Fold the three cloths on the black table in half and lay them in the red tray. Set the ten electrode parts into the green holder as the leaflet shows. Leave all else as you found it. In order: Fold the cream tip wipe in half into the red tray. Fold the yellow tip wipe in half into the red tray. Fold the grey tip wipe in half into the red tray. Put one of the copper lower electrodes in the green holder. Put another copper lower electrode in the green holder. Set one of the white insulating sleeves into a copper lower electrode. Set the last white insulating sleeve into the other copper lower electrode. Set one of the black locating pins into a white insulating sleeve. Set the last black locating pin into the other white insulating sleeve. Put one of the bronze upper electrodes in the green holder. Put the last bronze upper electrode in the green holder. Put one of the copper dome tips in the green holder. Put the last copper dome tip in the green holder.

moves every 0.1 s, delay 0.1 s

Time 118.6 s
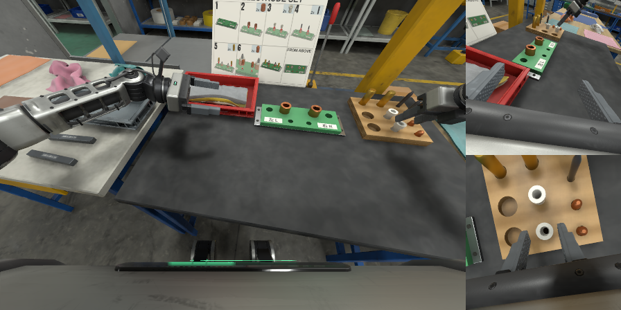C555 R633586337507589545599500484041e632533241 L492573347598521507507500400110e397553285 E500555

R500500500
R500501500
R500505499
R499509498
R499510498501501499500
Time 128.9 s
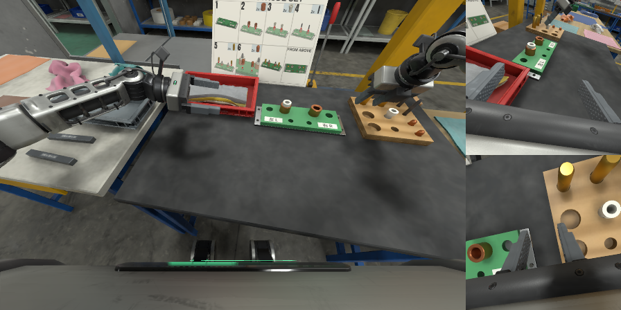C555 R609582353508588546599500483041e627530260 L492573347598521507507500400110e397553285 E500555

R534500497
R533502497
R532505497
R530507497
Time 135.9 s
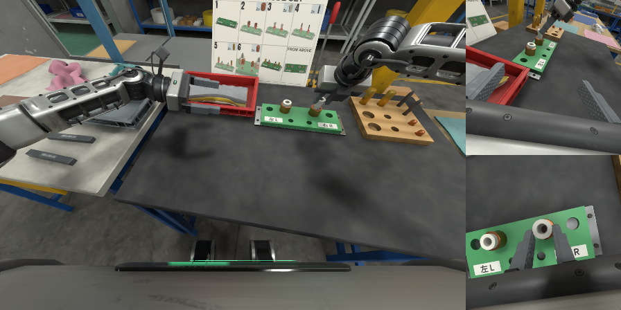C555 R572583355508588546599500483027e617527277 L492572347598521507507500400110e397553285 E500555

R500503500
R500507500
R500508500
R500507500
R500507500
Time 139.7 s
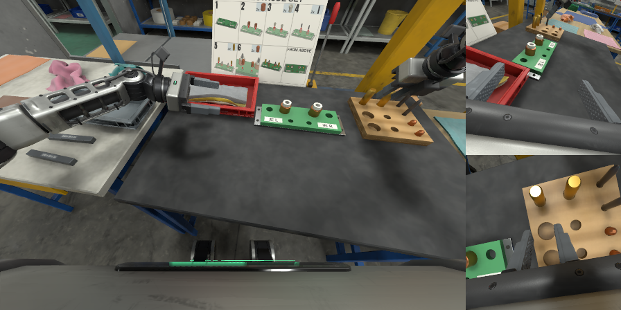C555 R622578355508588546599500483032e628529258 L492573347598521507507500400110e397553285 E500555

R533499500500500500496
R532499500
R531500499
R530499499
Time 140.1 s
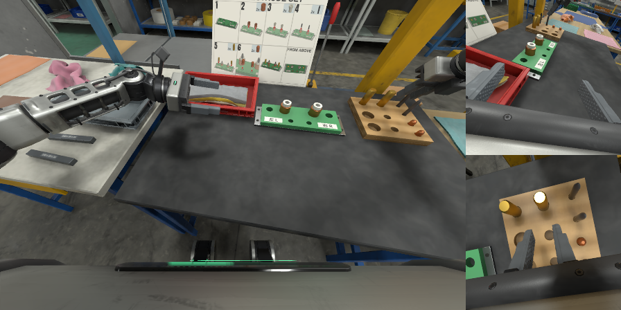C555 R636577355508588546599500484028e628529257 L492573347598521507507500400110e397553285 E500555

R529500500
R527501500
R523501500
R514500500
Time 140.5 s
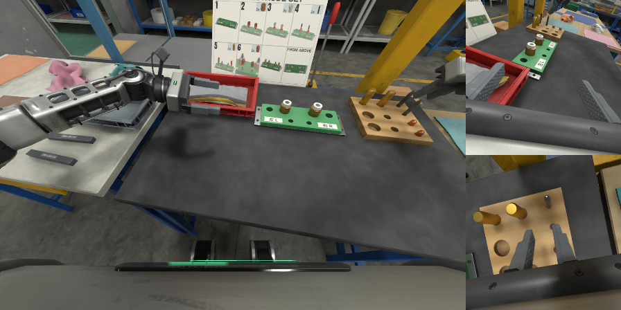C555 R650577355508588546599500484028e627530259 L492573347598521507507500400110e397553285 E500555

hold
hold
hold
R501507500
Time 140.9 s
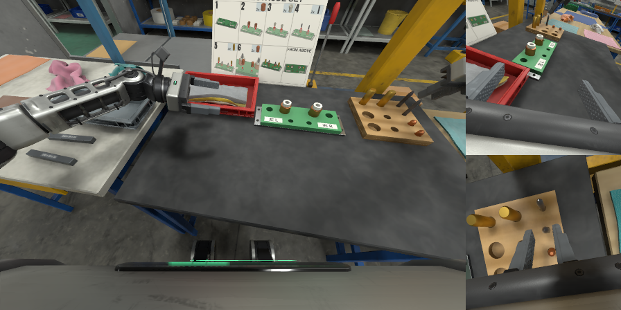C555 R651577355508588546599500484028e627530259 L492573347598521507507500400110e397553285 E500555

R501513500
R500514500
R500512500
R500510500
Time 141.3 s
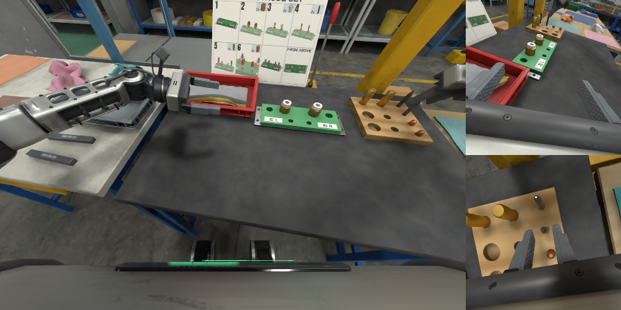C555 R651582355508588546599500484028e627531260 L492573347598521507507500400110e397553285 E500555

R500508500
R500505500
R500504500
hold
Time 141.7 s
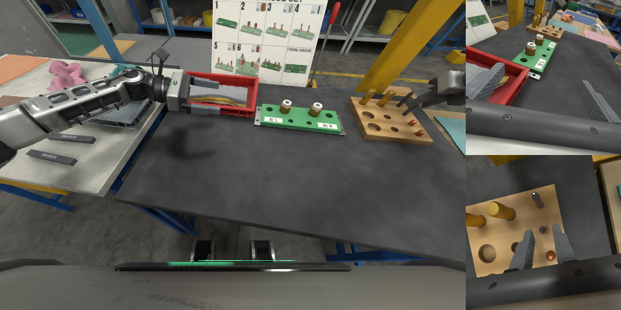C555 R651585355508588546599500483028e627532260 L492573347598521507507500400110e397553285 E500555

hold
hold
R500500500499500500487
hold
hold
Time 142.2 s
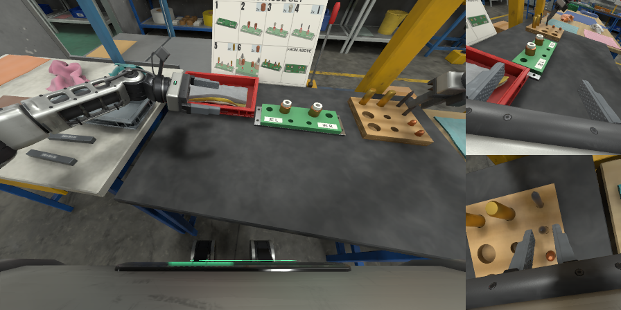C555 R651586355508589546599500483014e627532260 L492573347598521507507500400110e397553285 E500555

hold
R500499500501500500492
hold
hold
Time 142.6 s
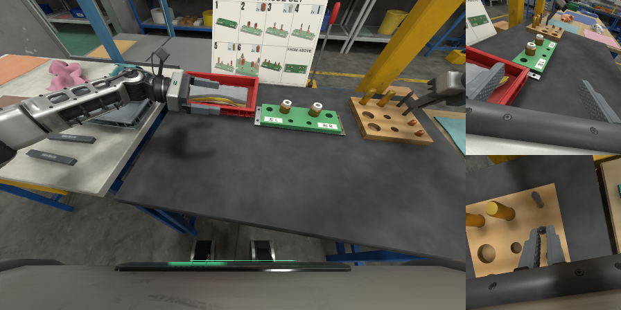C555 R651586355508588546599500484010e627532260 L492573347598521507507500400110e397553285 E500555

hold
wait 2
R500496500
R500491500
R500488500
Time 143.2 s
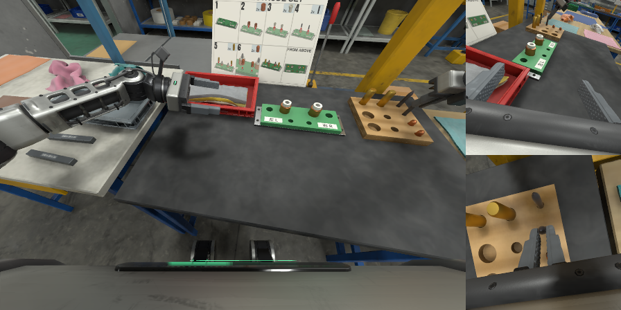C555 R651584355508588546599500483010e627532260 L492573347598521507507500400110e397553285 E500555

R499486499
R496482498
R491478496
R485479495
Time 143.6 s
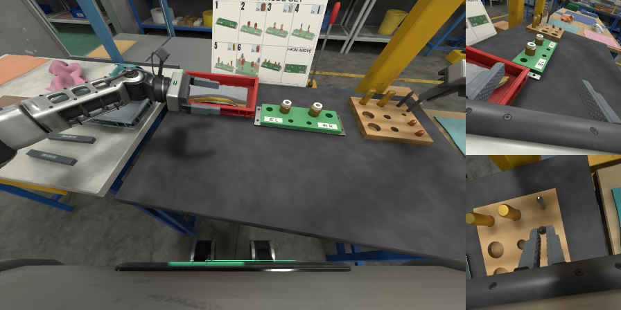C555 R650577354508588546599500483010e627530259 L492573347598521507507500400110e397553285 E500555

R481483495
R478489496
R475495498
R470498500
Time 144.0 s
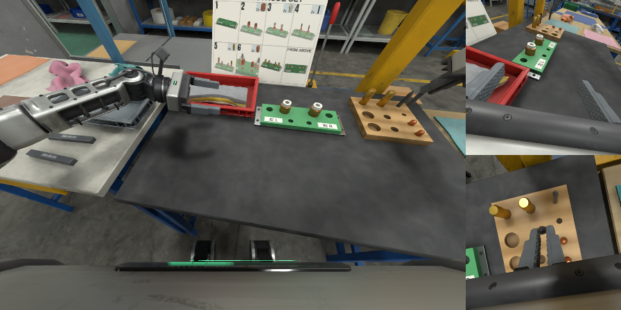C555 R640571352508588546599500483010e629529255 L492573347598521507507500400110e397553285 E500555

R466499501
R463499502e498494503
R460499502e498494506
R457498503
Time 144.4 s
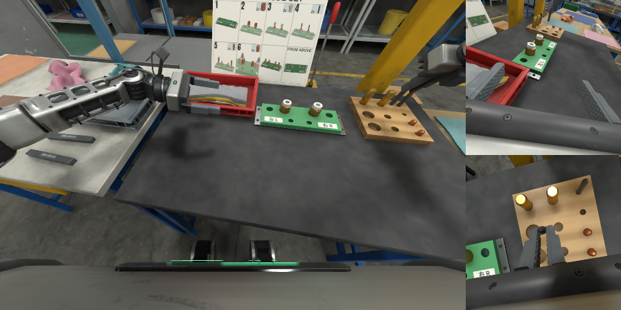C555 R624570352508588546599500483010e628527256 L492572347598521507507500400110e397553285 E500555

R454500503
R453499504
R452499504
R452499504
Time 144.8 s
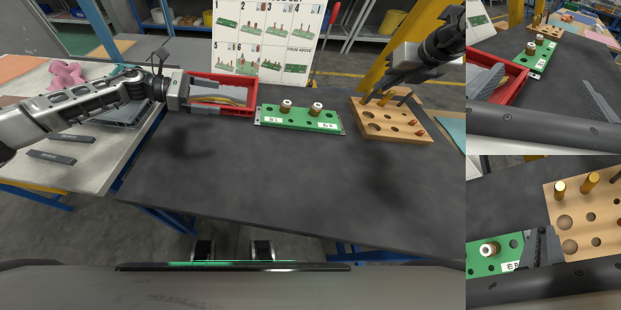C555 R606570354508588546599500483010e627526260 L492573347598521507507500400110e397553285 E500555

R452499504
R452500504e487491523
R453500505
R455499505
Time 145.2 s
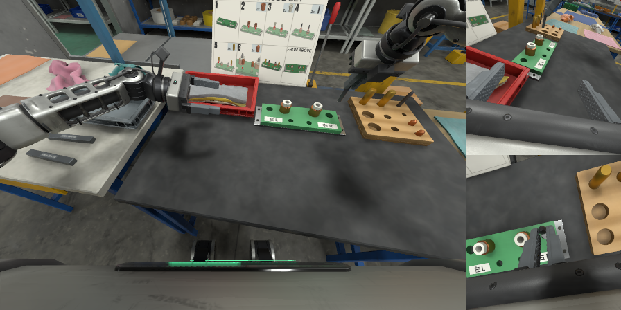C555 R585570356508588546599499483010e622524269 L492573347598521507507500400110e397553285 E500555

R457500504
R459500504
R462500504
R466500503
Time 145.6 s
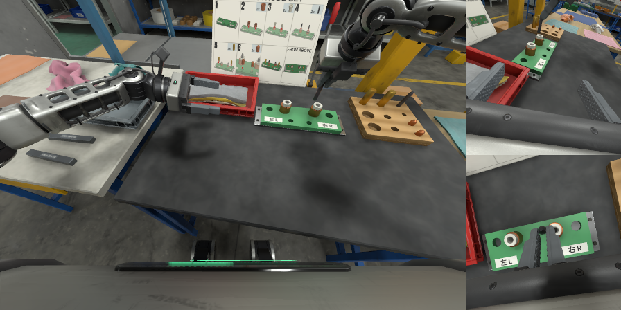C555 R566569357508588546599499483010e614522280 L492573347598521507507500400110e397553285 E500555

R470500503500500501500
R472501503e483495515
R474503503
R479504502
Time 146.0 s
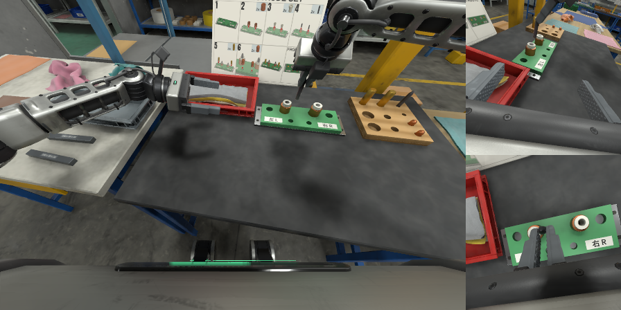C555 R553570359508588546599500483010e606520288 L492573347598521507507500400110e397553285 E500555

R486505501
R493503501
hold
hold
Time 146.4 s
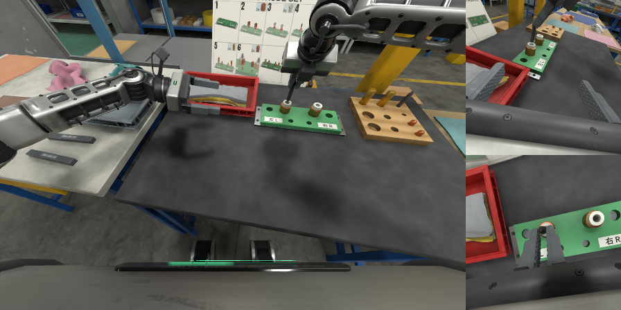C555 R548572359508588546599500483010e602520292 L492573347598521507507500400110e397553285 E500555

hold
R500502500
R500505500
R500505500
R500504500
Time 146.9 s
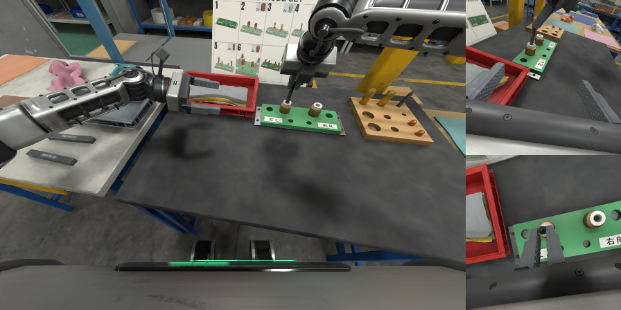C555 R548573359508588546599500483010e602521292 L492573347598521507507500400110e397553285 E500555

R500504500
R500504500
hold
R500502499
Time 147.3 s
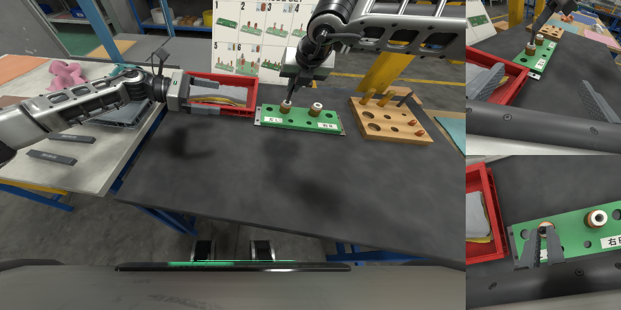C555 R548575359508588546599500483010e602522292 L492573347598521507507500400110e397553285 E500555

hold
hold
hold
R500504501
R500508500
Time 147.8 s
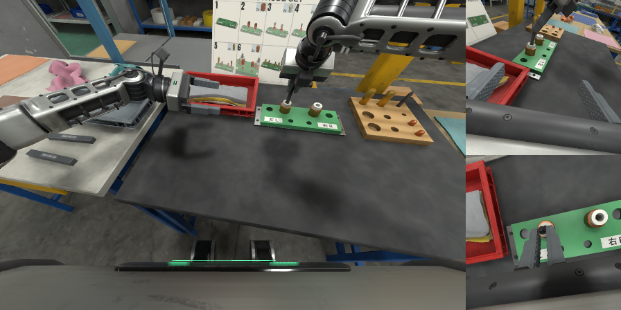C555 R548575359508588546599500483010e602522292 L492573347598521507507500400110e397553285 E500555

R500510500
R500509500
R500509500
R500508500
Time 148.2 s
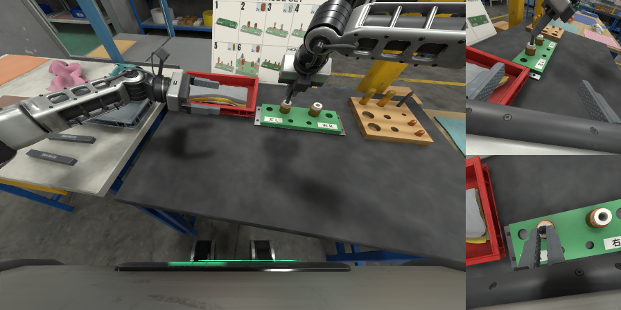C555 R548579359508588546599500483010e602524292 L492573347598521507507500400110e397553285 E500555

R500508500
R500507500
R500506500
R500505500
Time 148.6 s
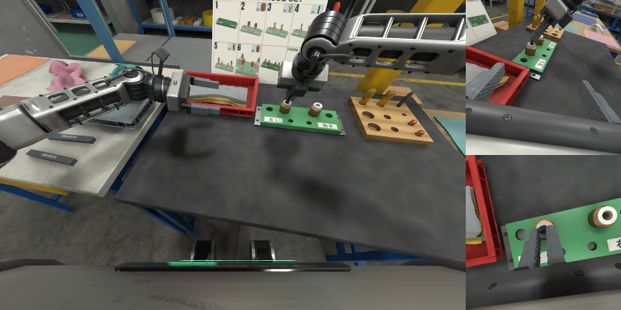C555 R548583359508588546599500483010e602525292 L492573347598521507507500400110e397553285 E500555

R500505500
R500505500
R500504500
R500504500
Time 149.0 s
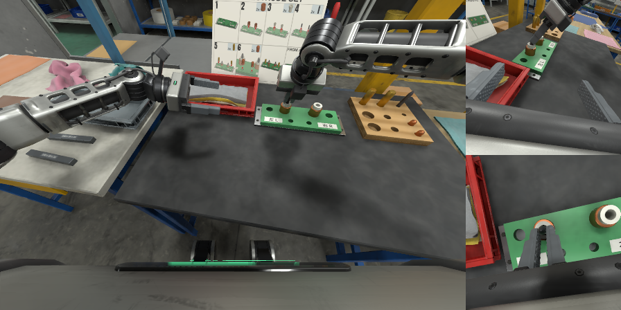C555 R548585359508588546599500483010e602526293 L492573347598521507507500400110e397553285 E500555

R500503500
R500502500
hold
hold
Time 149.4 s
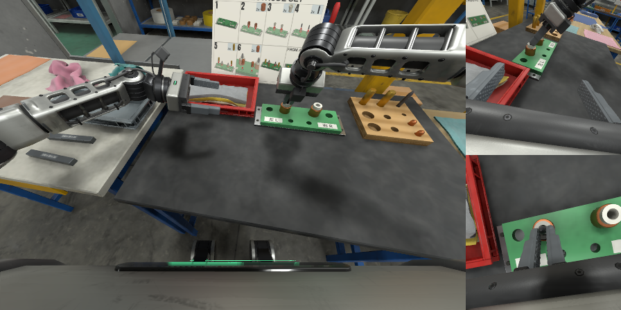C555 R548586359508588546599500483010e602527293 L492573347598521507507500400110e397553285 E500555

R500500500500500500517
R500499500
hold
R500498500
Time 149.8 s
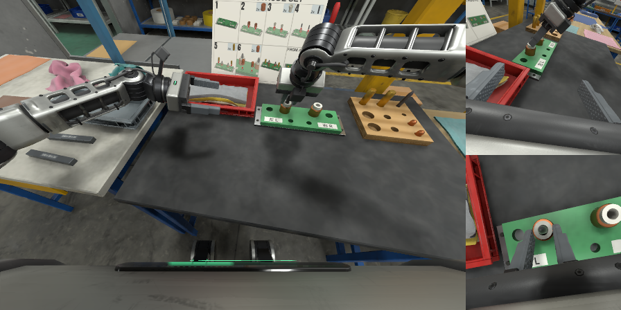C555 R548586359508588546599500483027e602527293 L492573347598521507507500400110e397553285 E500555

R500495500
R500490500
R500483500
R500480500e499488499
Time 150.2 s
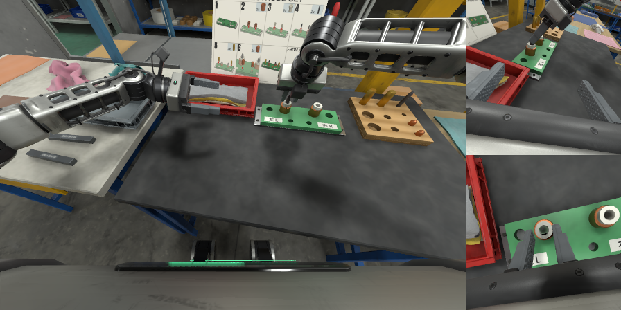C555 R548582359508588546599500483027e602526292 L492573347598521507507500400110e397553285 E500555

R500486500
hold
hold
hold
R519500501
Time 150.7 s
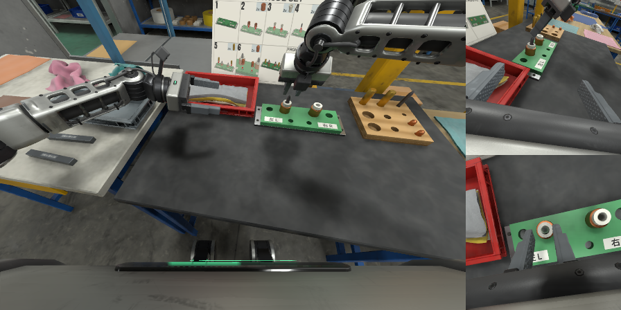C555 R548578359508588546599500483027e602522292 L492573347598521507507500400110e397553285 E500555

R538499502
R545499503
R544499503
R543499503
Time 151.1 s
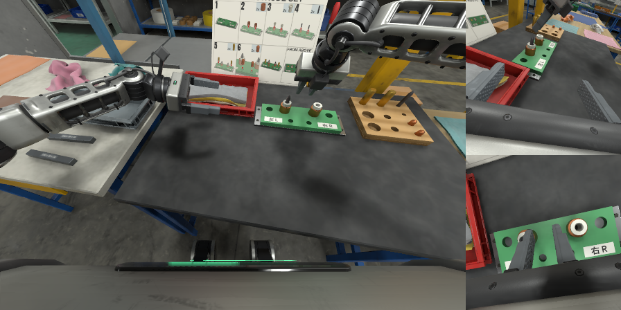C555 R561577360508588546599500483027e609524286 L492573347598521507507500400110e396553285 E500555

R543499503
R542499503
R542499503e512501484
R541500502e511499484
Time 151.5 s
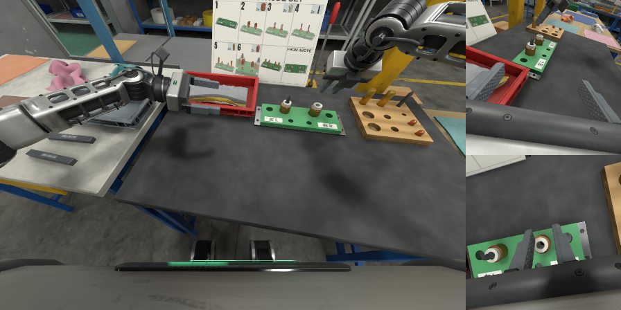C555 R579577361507588546599500483027e617526277 L492573347598521507507500400110e397553285 E500555

R541499502
R541499503
R540500503
R540500502
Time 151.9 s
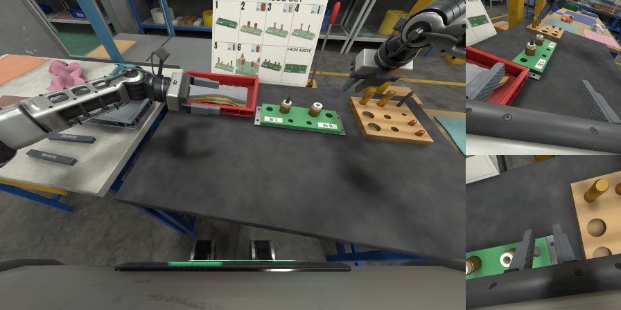C555 R597576363507588546599501483027e622526271 L492573347598521507507500400110e397553285 E500555

R540500502500500499500
R539500503
R539500503
R539500502
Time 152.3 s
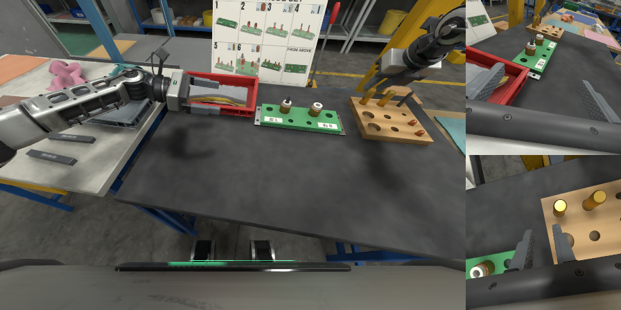C555 R615577364508588546599500484027e624528267 L492573347598521507507500400110e397553285 E500555

R538500502
R537499503
R537500503
R537501502
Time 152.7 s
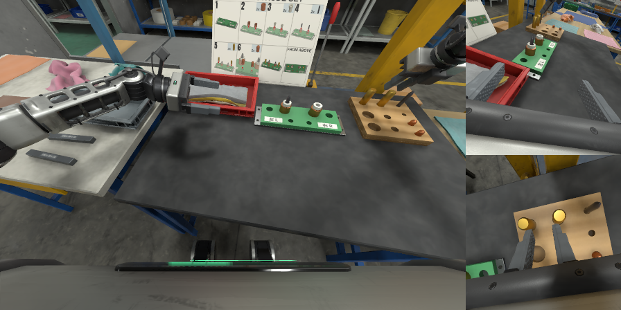C555 R632576365508588546599500484027e624529267 L492573347598521507507500400110e397553285 E500555

R537501502
R536502503
R533503502
R520502501
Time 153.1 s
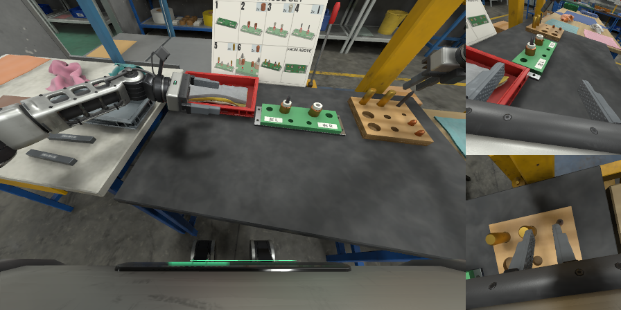C555 R648577366507588546599500484027e621530272 L492573347598521507507500400110e397553285 E500555

hold
R501499501
hold
hold
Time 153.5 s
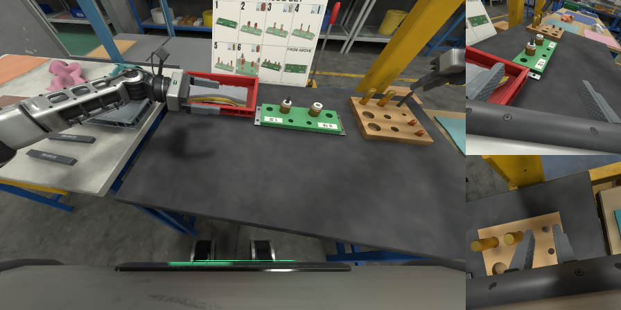C555 R653578366508588546599500484027e619530275 L492573347598521507507500400110e397553285 E500555

R500506500
R500512500
R500514500
R500512499
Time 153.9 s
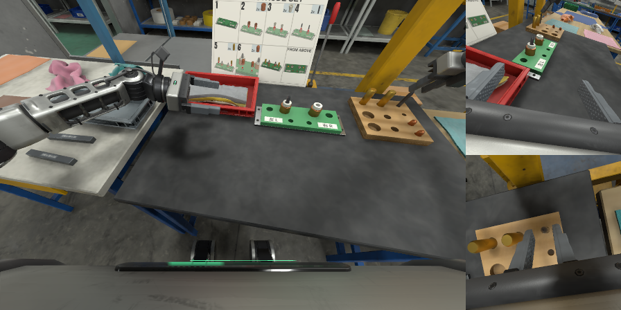C555 R653580366508588546599500484027e619531275 L492573347598521507507500400110e397553285 E500555

R500509500
R500508500
R500506500
R500504500
